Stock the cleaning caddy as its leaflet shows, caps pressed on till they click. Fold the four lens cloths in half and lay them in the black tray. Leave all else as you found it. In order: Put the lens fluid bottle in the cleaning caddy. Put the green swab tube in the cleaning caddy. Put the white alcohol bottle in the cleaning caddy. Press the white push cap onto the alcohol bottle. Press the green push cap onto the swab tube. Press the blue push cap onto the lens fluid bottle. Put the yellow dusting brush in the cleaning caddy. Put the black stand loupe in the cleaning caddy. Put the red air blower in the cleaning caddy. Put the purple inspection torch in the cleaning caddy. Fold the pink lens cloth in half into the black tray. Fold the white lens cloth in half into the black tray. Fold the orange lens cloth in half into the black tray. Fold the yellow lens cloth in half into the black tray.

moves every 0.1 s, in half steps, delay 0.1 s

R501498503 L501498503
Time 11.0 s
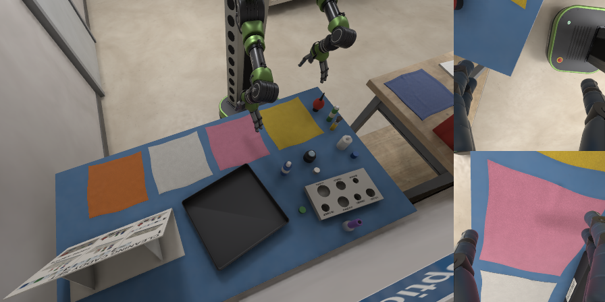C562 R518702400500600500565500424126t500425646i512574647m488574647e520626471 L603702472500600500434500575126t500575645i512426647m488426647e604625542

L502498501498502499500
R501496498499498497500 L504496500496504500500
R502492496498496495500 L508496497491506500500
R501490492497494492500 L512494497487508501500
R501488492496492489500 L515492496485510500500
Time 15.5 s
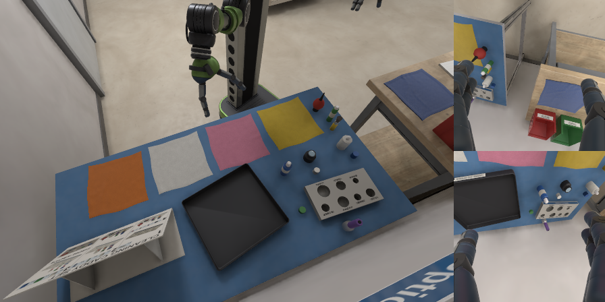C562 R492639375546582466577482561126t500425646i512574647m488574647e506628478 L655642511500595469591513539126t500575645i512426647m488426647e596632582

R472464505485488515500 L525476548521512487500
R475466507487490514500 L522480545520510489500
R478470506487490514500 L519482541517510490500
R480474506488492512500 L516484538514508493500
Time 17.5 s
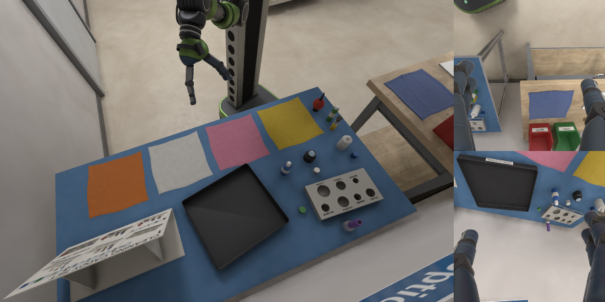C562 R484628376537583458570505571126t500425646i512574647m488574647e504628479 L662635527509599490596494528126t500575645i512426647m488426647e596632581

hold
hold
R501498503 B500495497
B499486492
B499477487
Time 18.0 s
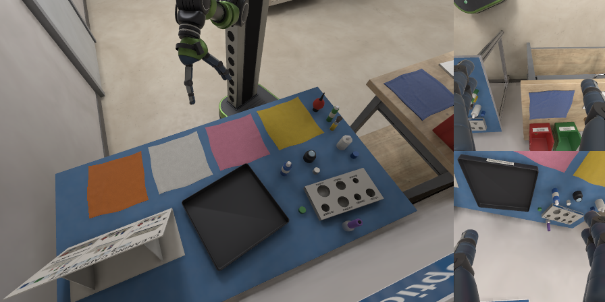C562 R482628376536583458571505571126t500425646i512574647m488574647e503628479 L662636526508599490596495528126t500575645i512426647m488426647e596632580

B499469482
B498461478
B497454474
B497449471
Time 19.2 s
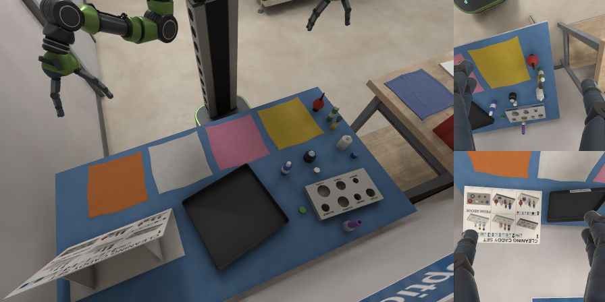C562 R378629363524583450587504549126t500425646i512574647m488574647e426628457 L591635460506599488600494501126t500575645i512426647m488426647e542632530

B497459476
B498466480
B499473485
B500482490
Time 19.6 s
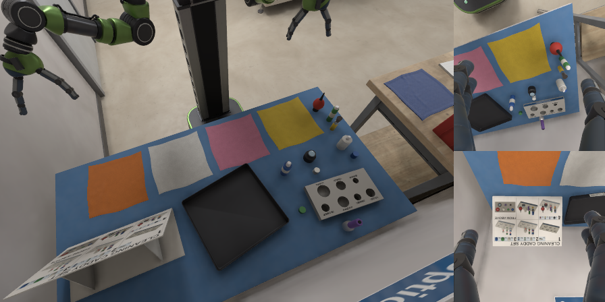C562 R354629365521583449590504544126t500425646i512574647m488574647e408628456 L572635448505599488600494495126t500575645i512426647m488426647e528632521

B500491495
hold
hold
hold
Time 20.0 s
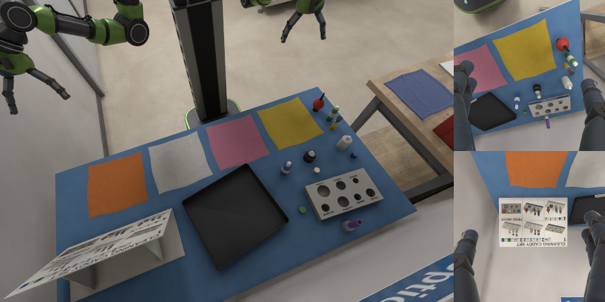C562 R351628365520583449590505543126t500425646i512574647m488574647e406628455 L571636446505599488600494494126t500575645i512426647m488426647e526632519

hold
hold
hold
hold
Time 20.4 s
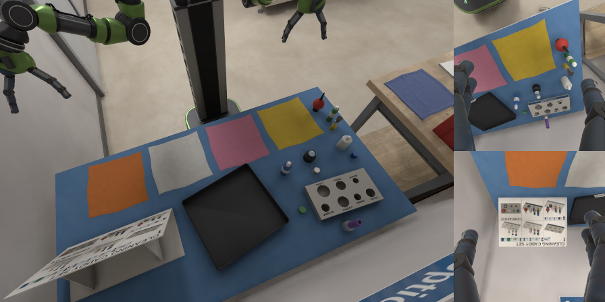C562 R351628365520583448590505543126t500425646i512574647m488574647e405628455 L570636446505599487600494494126t500575645i512426647m488426647e526632520

hold
hold
hold
B503500500
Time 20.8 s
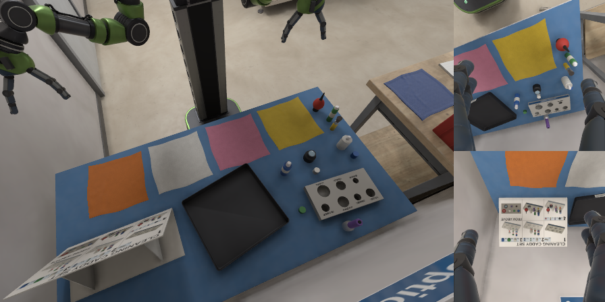C562 R351628365520583448590505543126t500425646i512574647m488574647e405628455 L570636446505599488600494494126t500575645i512426647m488426647e526632519

B510501500
B520502500
B530502501
B539503501
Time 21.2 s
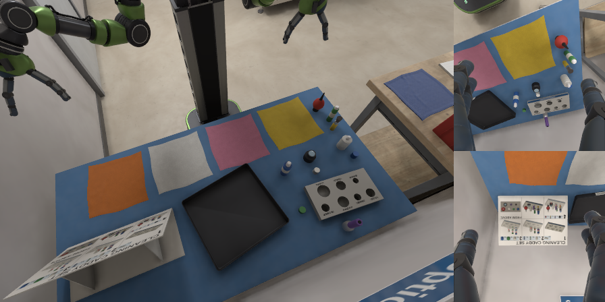C562 R354628359521583448590505543126t500425646i512574647m488574647e409628448 L573635441505599487600494494126t500575645i512426647m488426647e530632513

B546504501
B552504501
B555504502
B556504502
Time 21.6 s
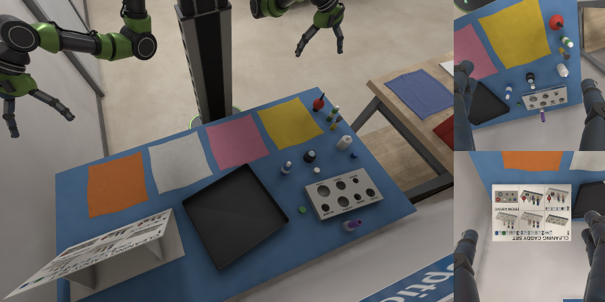C562 R365628337521583449590505544126t500425646i512574647m488574647e418628428 L584636420505599488600494495126t500575645i512426647m488426647e539632493

B555504502
B553504501
B549504501
B543503501
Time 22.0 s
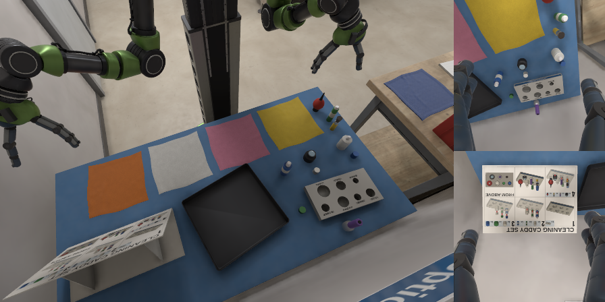C562 R374628318521583449590505544126t500425646i512574647m488574647e426628412 L593636401505599488600494495126t500575645i512426647m488426647e547632477

B535503501
B527502501
B518501501
hold
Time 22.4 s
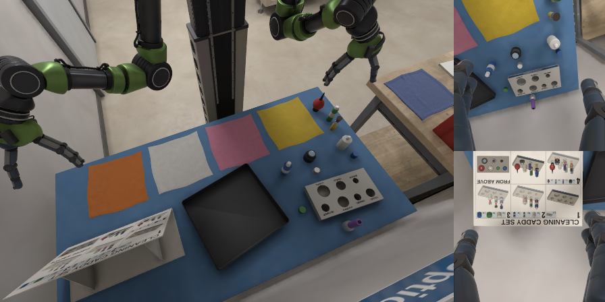C562 R382628304521583449590505544126t500425646i512574647m488574647e434628396 L600636388505599488600495495126t500575645i512426647m488426647e554632462

hold
hold
hold
hold
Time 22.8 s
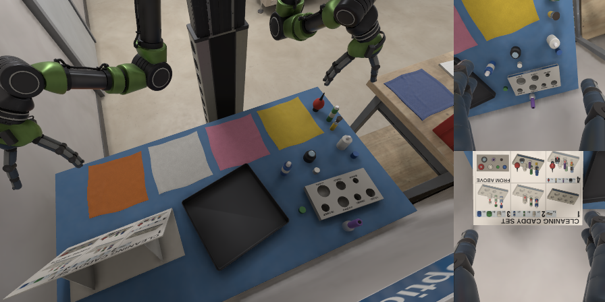C562 R381628305521583449590505544126t500425646i512574647m488574647e434628396 L599635389505599487600494495126t500575645i512426647m488426647e554632462

hold
hold
hold
hold
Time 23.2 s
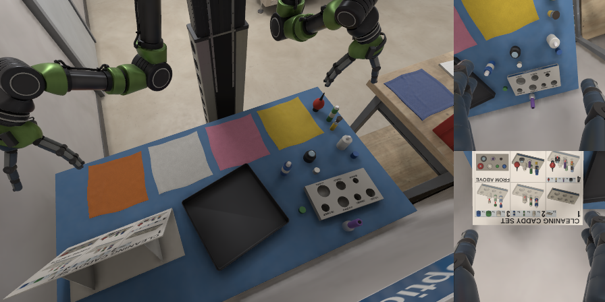C562 R382629304521583449590505544126t500425646i512574647m488574647e434628395 L600636388505599488600494495126t500575645i512426647m488426647e555632461

hold
hold
hold
hold
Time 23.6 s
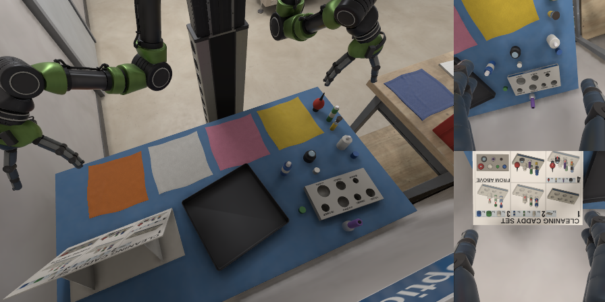C562 R381628305521583449590505544126t500425646i512574647m488574647e434628395 L599635389505599488600494495126t500575645i512426647m488426647e555632461

R502500502 L502502502
R502508502e500510500 L502510502e500510500
R500520504e500524500 L500522504e500524500
R500536504e500538500 L500536504e500540498
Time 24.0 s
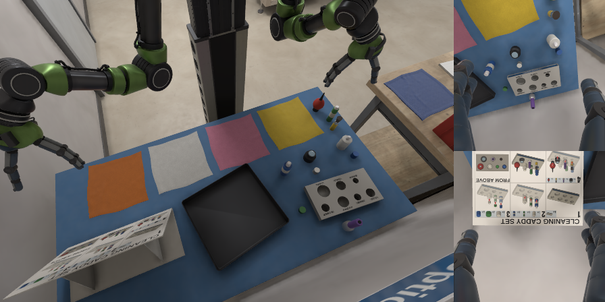C562 R381630304521583449590505544126t500425646i512574647m488574647e435629395 L600637388505599488600494495126t500575645i512426647m488426647e555634461

R500548504e500548500 L500550504e500548502
R502560502e504554504 L502562502e498552506
R502562502e504554504 L502564502e498552506
R502556502e502554502 L502558502e498552504
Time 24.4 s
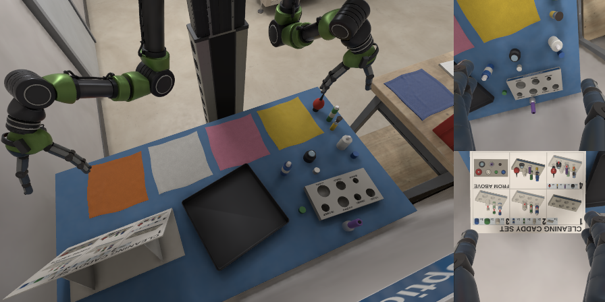C562 R381640304521583449590505544126t500425646i512574647m488574647e435638396 L599647388505599488600494495126t500575645i512426647m488426647e554642462

R502550504e500552500 L502552504e500552502
R502550504e500552500 L502552504e500552500
R502548504e500552500 L500550504e500552498
R500548504e500552500 L500550504e500552498
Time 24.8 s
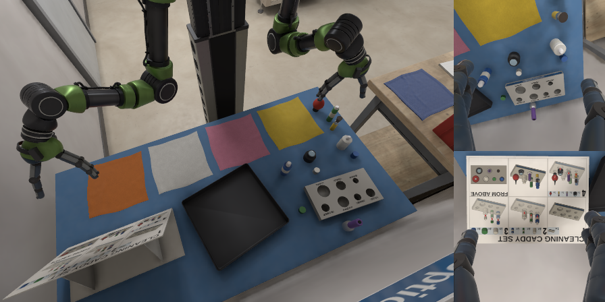C562 R381649304521583449590505544126t500425646i512574647m488574647e435647396 L600656388505599488600494495126t500575645i512426647m488426647e554651462

R500548502e500552500 L500550504e500552498
R500548502e500552500 L502550502e500552498
R502550502e500552500 L502552502e500552500
R502548504e500552500 L502550502e500552498
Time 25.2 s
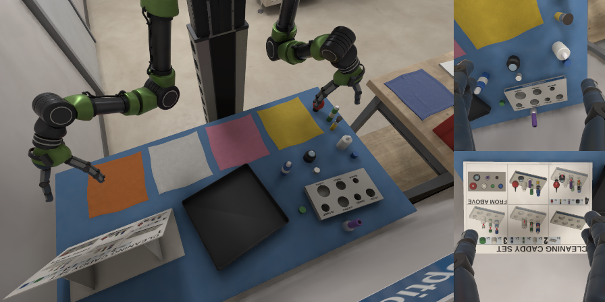C562 R381658304521583449590505544126t500425646i512574647m488574647e435656396 L600665388505599488600494495126t500575645i512426647m488426647e554660462

R502550504e500552500 L502552504e500552500
R502550504e500552500 L502552504e500552500
R502550502e500552500 L500550502e500552498
R500542502e496550496 L500542502e503552492
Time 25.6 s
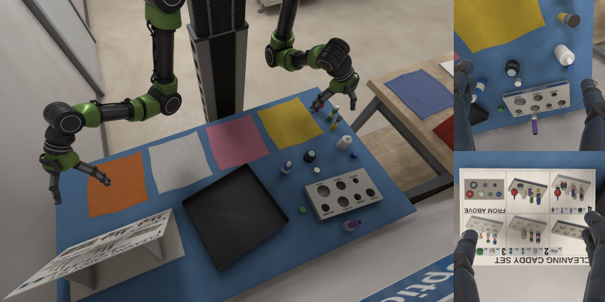C562 R381667304521583449590505544126t500425646i512574647m488574647e435665396 L600674388505599488600494495126t500575645i512426647m488426647e554669462

R500530502e495542494 L500530502e505546488
hold
hold
hold
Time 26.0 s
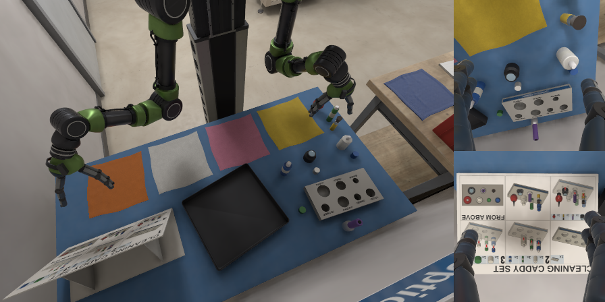C562 R381671304521583449590505544126t500425646i512574647m488574647e434671395 L599678388505599488600494495126t500575645i512426647m488426647e555675461

hold
L498502500t500496500i500504500m500504500
L494502496t500488500i500512500m500512500
L489502489500502500500t500488500i500512500m500512500
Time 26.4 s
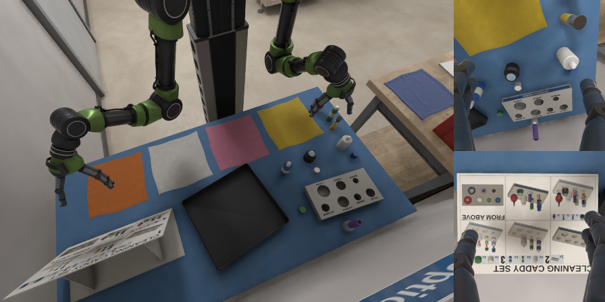C562 R381671304521583449590505544126t500425646i512574647m488574647e434670395 L599678388505599488600494495122t500570646i512431647m488431647e555675461

L483504483t500489500i500511500m500511500
L476506476502504500500t500489500i500511500m500511500
L468506469504504500500t500489500i500511500m500511500
L459506461504506502500t500489500i500511500m500511500
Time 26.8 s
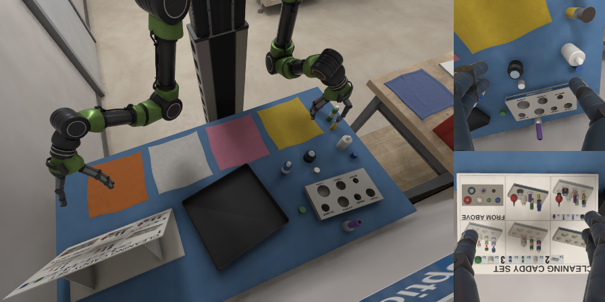C562 R381671304521583449590505544126t500425646i512574647m488574647e434670395 L595679384505599489600494493092t500555646i512446647m488446647e556675459

L454508452502506502500t500489500i500511500m500511500
L448510448504508502500t500499500i500500499m500500499
L446510445504508502500t500492500i500506500m500506500
L446508445504508502500t500497500i500503500m500503500
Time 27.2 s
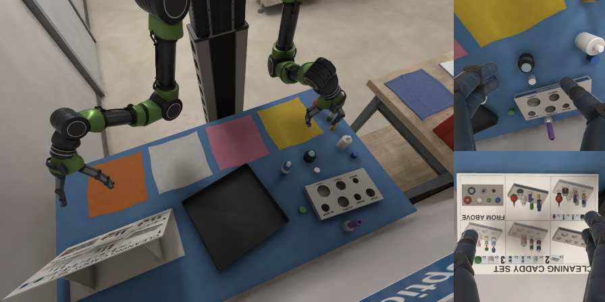C562 R381671304521583449590505544126t500425646i512574647m488574647e434670395 L586680375504600491599495489077t500547646i512453647m488453647e557675452

L446508445502508500500t500496499i500505500m500505500
L446508445502508500500t500495499i500505500m500505500
L444508447504508502500t500482498i500513499m500513499
L446508445504508502500t500495500i500504500m500504500
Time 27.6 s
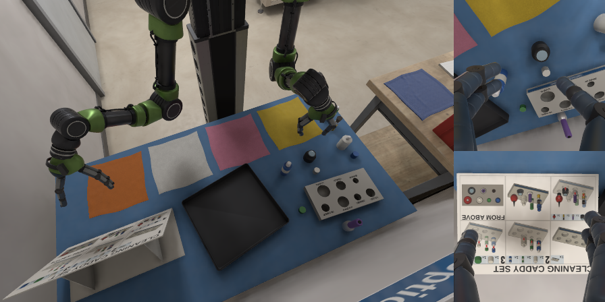C562 R381671304521583449590505544126t500425646i512574647m488574647e434670395 L577682365503600493599496484060t500538645i512461647m488461647e556674444

L446510445504508502500t500504500i500498500m500498500
L446510445504508502500
L446512445504508502500
L448520448504508502500
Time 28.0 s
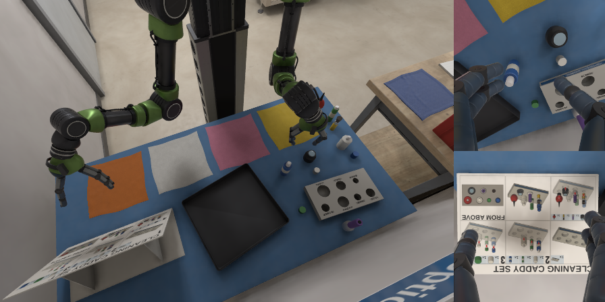C562 R381671304521583449590505544126t500425646i512574647m488574647e434670395 L567684355502600496598497480064t500541645i512460647m488460647e554672435

L454528452504506502500
L463536461
L472540470502502502500
L482542478502500502500
